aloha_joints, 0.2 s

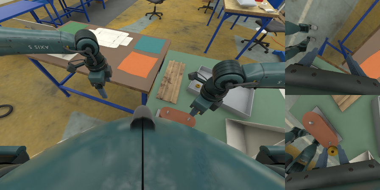R joints 101 62 -117 136 -99 74 -149, 309 -223 1007, 0 0 -100, 68 -73 1, 29. L joints 100 44 -109 113 -88 76 -20, 414 166 1034, 0 0 -100, 100 4 0, 86. Torso joints 503. Base. Head 0 55. Camera 101 0 1419, 57 0 -82, 0 -100 0
[1.746, 0.760, -1.900, 1.971, -1.536, 1.329, -0.346, 0.78, 1.761, 1.078, -2.041, 2.373, -1.734, 1.299, -2.597, 0.26, 0.503, 0.000, 0.000, 0.000, 0.001, 0.960]

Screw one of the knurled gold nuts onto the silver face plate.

[1.746, 0.760, -1.900, 1.971, -1.536, 1.329, -0.346, 0.78, 1.755, 1.067, -2.040, 2.405, -1.748, 1.301, -2.601, 0.00, 0.503, 0.000, 0.000, 0.000, 0.001, 0.959]
